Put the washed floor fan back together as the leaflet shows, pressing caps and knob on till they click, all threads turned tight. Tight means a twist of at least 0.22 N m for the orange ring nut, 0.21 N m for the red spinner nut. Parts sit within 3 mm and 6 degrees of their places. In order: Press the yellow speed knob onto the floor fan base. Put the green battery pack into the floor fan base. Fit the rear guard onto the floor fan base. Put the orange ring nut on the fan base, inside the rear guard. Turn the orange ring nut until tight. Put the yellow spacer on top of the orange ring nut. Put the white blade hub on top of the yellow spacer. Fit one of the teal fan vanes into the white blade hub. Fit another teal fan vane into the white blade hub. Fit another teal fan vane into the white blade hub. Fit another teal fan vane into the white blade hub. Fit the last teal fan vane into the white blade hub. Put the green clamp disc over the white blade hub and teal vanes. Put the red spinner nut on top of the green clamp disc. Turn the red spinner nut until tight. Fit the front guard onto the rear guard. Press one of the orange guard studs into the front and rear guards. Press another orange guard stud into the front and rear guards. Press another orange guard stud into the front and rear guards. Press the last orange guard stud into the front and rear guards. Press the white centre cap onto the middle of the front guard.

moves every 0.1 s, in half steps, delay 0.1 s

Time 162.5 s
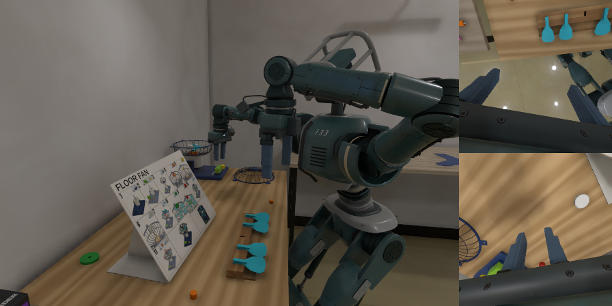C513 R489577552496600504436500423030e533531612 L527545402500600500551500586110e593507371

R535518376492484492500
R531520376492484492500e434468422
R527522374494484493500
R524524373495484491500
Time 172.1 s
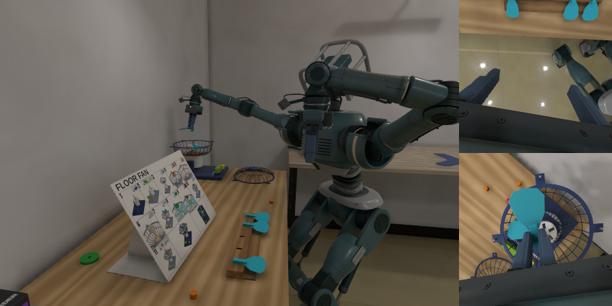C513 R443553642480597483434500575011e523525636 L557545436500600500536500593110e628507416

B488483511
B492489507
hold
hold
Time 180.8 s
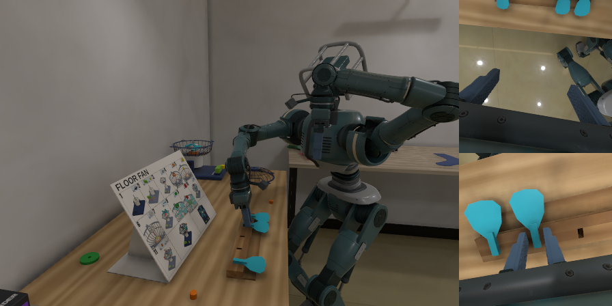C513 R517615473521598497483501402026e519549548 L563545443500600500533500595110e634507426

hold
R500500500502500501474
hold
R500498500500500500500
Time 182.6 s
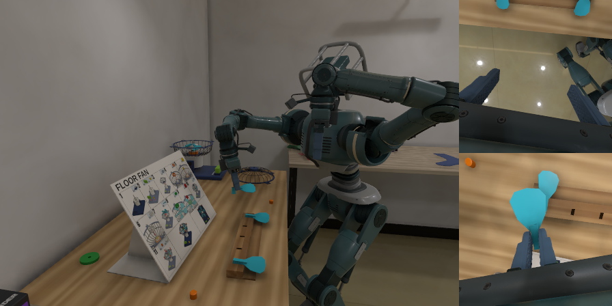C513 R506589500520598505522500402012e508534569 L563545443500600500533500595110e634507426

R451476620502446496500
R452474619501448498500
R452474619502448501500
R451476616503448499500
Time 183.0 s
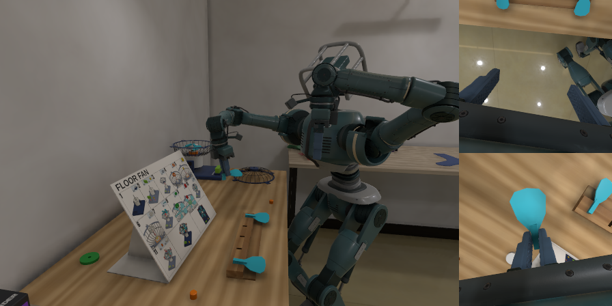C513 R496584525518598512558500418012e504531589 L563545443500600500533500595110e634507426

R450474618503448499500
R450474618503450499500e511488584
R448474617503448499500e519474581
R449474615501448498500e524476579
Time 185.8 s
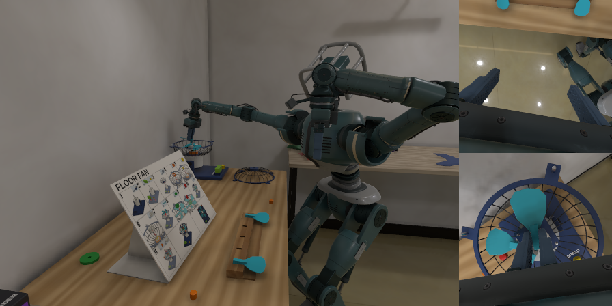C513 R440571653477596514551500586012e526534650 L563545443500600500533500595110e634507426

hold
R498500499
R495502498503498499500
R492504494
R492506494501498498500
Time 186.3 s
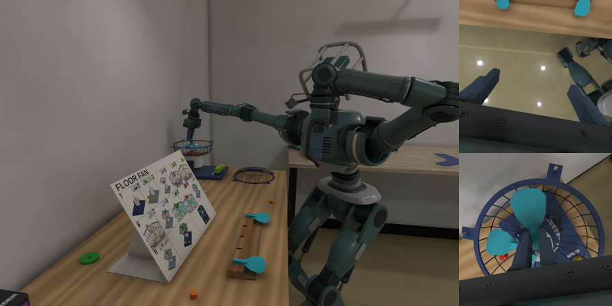C513 R439572653478596515551498586012e525533649 L563545443500600500533500595110e634507426

R495508498
R498510499
R500510500
R500512500
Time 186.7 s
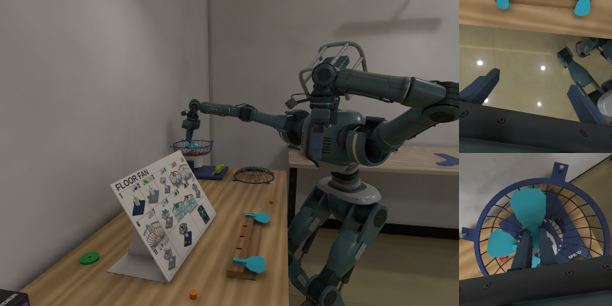C513 R438574652478597515550498586012e524533648 L563545443500600500533500595110e634507426

R500512500
R500512500
R500514500
R500512500
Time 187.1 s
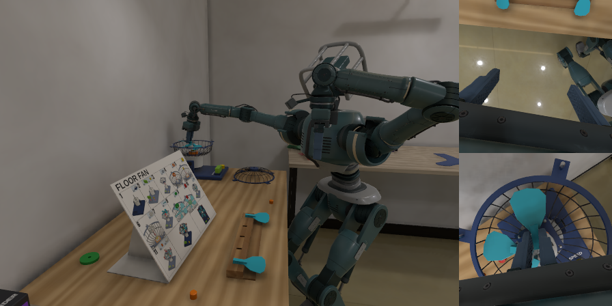C513 R438576652479597515550498586012e524534648 L563545443500600500533500595110e634507426

R500508500
hold
hold
hold
R500500500500500500510
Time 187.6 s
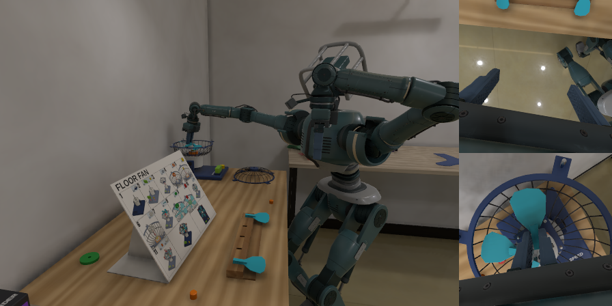C513 R438577652478597515550498586012e524535649 L563545443500600500533500595110e634507426

hold
hold
hold
R500484496500502500500
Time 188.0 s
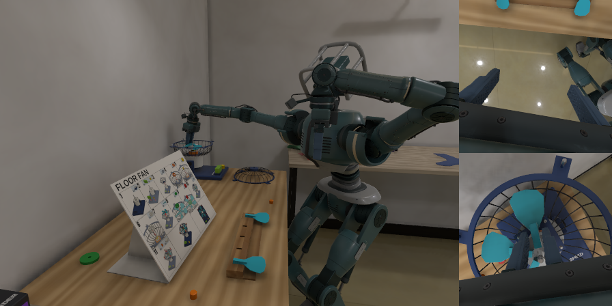C513 R438577652478597515550498587022e524535649 L563545443500600500533500595110e634507426

R503456488500504500500
R511450461498518499508
R524472421497536497500
R531496391497548497500
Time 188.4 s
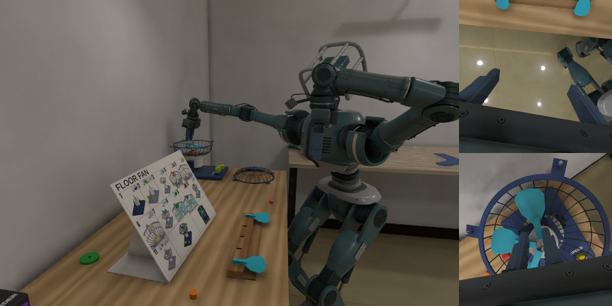C513 R439570648480597515555499583024e524533648 L563545443500600500533500595110e634507426

R534510384495552496500
R537514383493554495500
R536514380493556497500
R535514382495554498500
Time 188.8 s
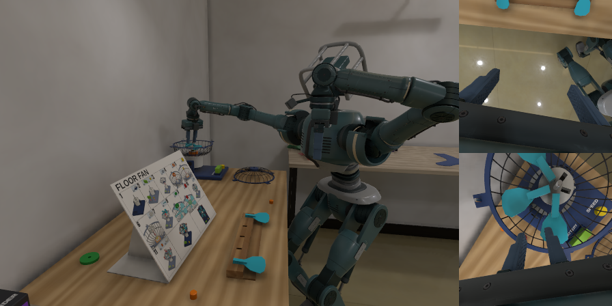C513 R447571621490598519585499553030e519531642 L563545443500600500533500595110e634507426

R536514380493554497500e475486458
R536514380492556499500
R537512383493556501500
R540516384494554499500
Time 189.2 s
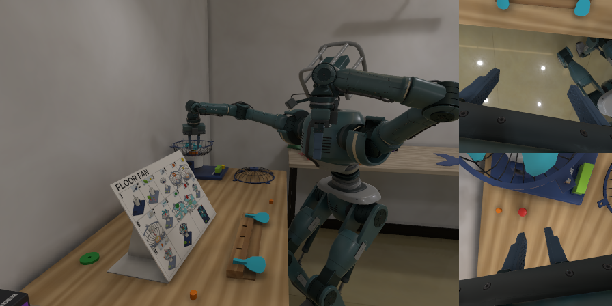C513 R455574595498599517599499515030e514529632 L563545443500600500533500595110e634506426

R542518385491554500500
R545518384491556500500
R550520387493556501500e484492453
R553520390494554504500
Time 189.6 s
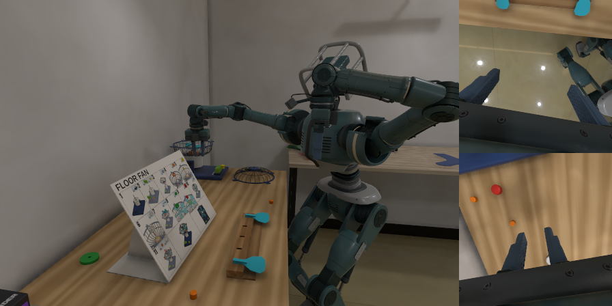C513 R464578573503599512598499480030e510529624 L563545443500600500533500595110e634506426

R557520392494556504500
R559522393494556504500
R561524398494554504500
R566526400494554504500
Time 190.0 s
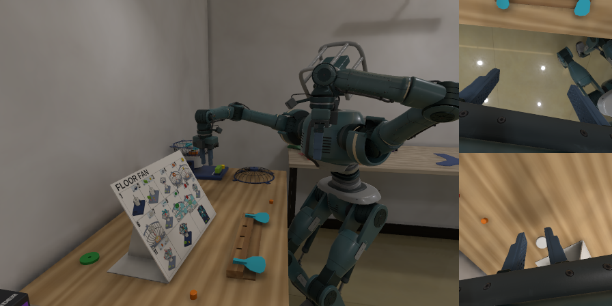C513 R476582550504600506582500443030e507528614 L563545443500600500533500595110e634506426

R567526403494554504500
R570528402496554505500e495492437
R571528405498552505500
R570526406498552505500
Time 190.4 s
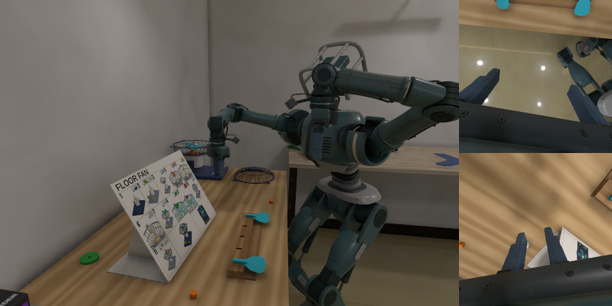C513 R490588528502600501553500415030e505528601 L563545443500600500533500595110e634506426

R571528405498554505500
R571528405497554507500
R571528405499554508500
R565538413499550506500
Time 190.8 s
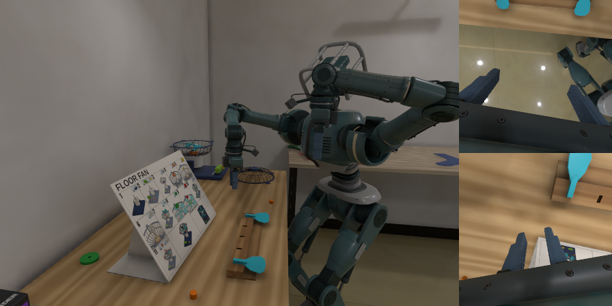C513 R506594508498600500517501401030e506527582 L563545443500600500533500595110e634506426

R557556425500544504500
R541568446498532504500
R520566474499516502500
R505548493
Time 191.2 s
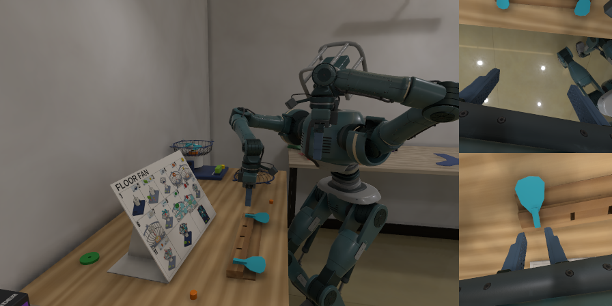C513 R519607491494600502484501401030e512534561 L563545443500600500533500595110e634506426

R500524500
hold
hold
hold
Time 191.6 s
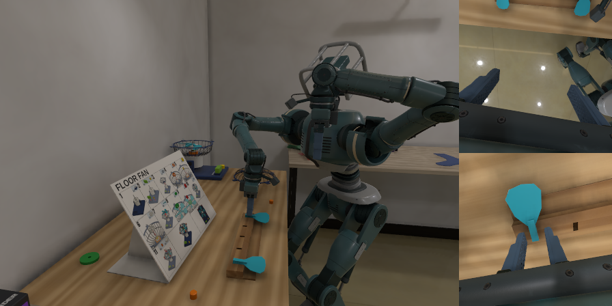C513 R519612491494600502483501401030e512536561 L563545443500600500533500595110e634506426

R498498499
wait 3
R503510503501502498496
R504520506
R502524505503502499500
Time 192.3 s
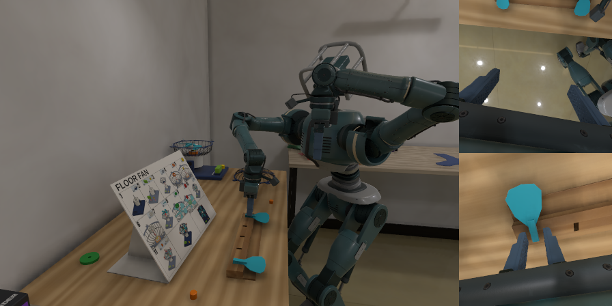C513 R519613491495600502482501402026e512536561 L563545443500600500533500595110e634506426

R501520503
R500512500
R500504500
hold
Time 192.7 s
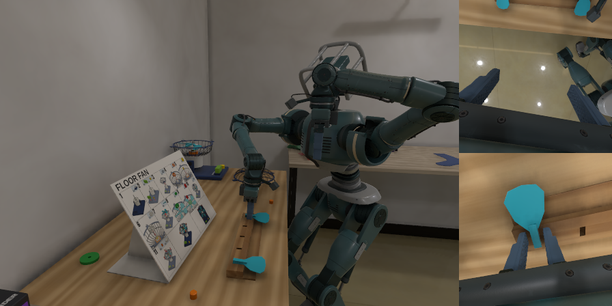C513 R519617492495600503482502402026e512538560 L563545443500600500533500595110e634506426

R502500501500500500474
hold
hold
hold
hold
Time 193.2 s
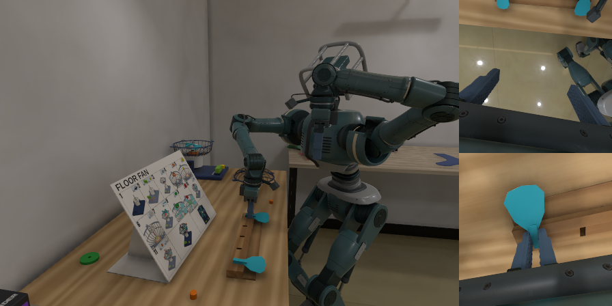C513 R519617492495600503482502402012e512538561 L563545443500600500533500595110e634506426

hold
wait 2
R498468499e502478501
R498434499e502456510
R500402500
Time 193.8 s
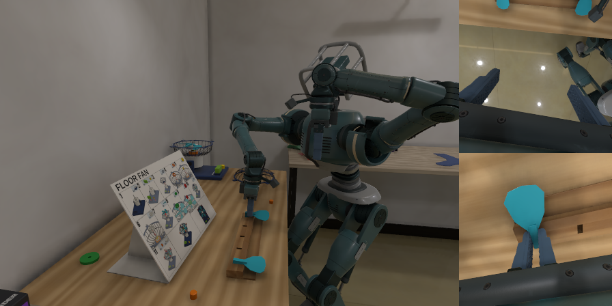C513 R519612491495600503482502402011e512536561 L563545443500600500533500595110e634507426

R498388504
R490382517501496498500
R484390537499490497500
R470416568498482499500
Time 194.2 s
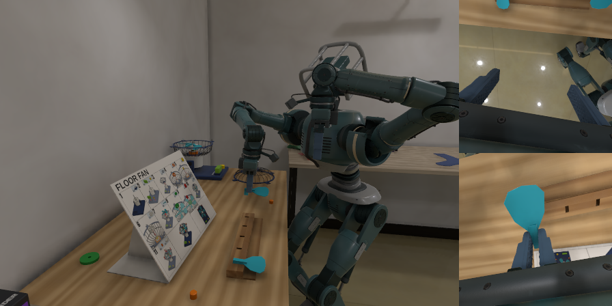C513 R518588494495600503484502401011e512524565 L563545443500600500533500595110e634507426

R459444593500474500500
R452470608501472498500
R451484610501470498500
R450490613501470498500
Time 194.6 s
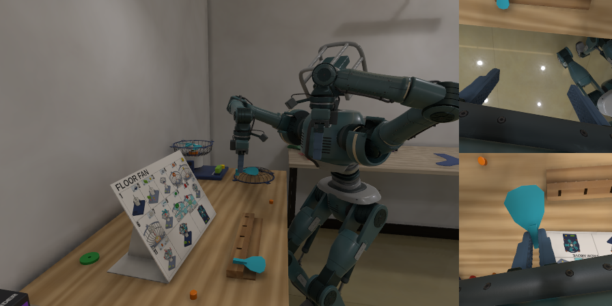C513 R508577517495600500506501400011e507519592 L563545443500600500533500595110e634507426

R450490613501470498500
R450490613501470498500
R450488613503468499500e518512607
R450488613503468499500e524514598
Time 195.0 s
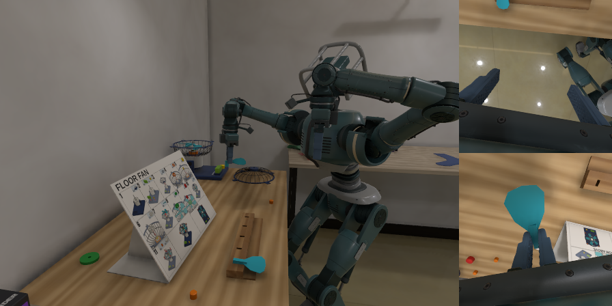C513 R498575539496600499526500403011e508522611 L563545443500600500533500595110e634507426

R452490612501470498500e529518592
R450490613501470498500
R450488613502468501500
R450488613502468501500
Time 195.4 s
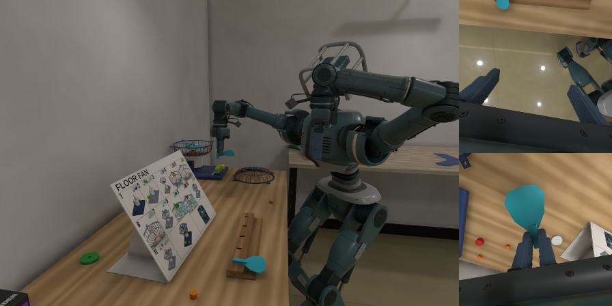C513 R487572564497600499547501412011e514526632 L563545443500600500533500595110e634507426

R450488613501470498500
R451490612501470498500
R450490613503468499500
R450488613502468501500
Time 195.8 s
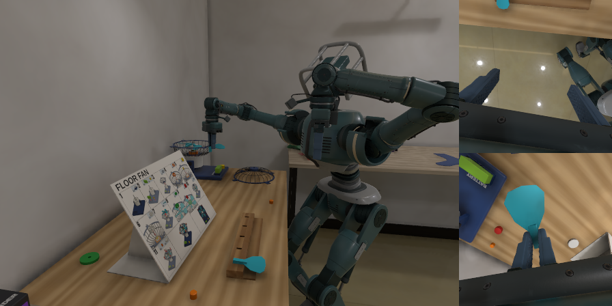C513 R476570588498600499566500425011e522531645 L563545443500600500533500595110e634507426

R451488612502470501500e522506525
R452490614503470499500e520502520
R450488613503468499500
R450488613502468501500
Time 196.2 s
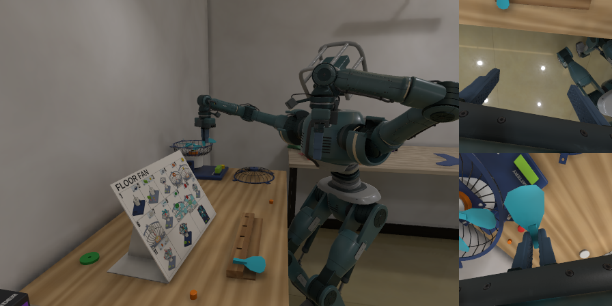C513 R466567613500600499581500442011e527534651 L563545443500600500533500595110e634506426

R451488612502470501500
R450488613502470501500
R449490611504468502500
R455498596504472502500
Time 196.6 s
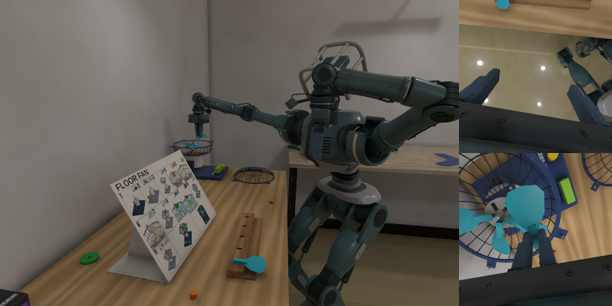C513 R455565638500600499592500461011e526533650 L563545443500600500533500595110e634507426

R461504583504476500500
R467514569504480500500
R479536543504486502500
R488548521
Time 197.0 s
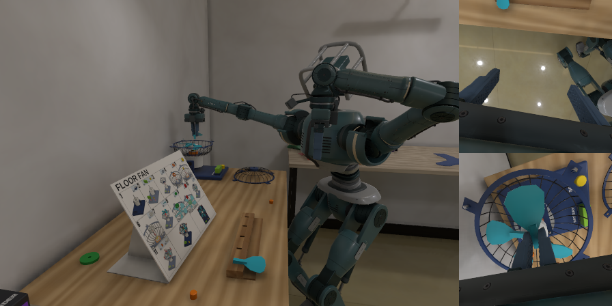C513 R448567654501600500597500477011e520531642 L563545443500600500533500595110e634507426

R494534508
hold
hold
R499498497
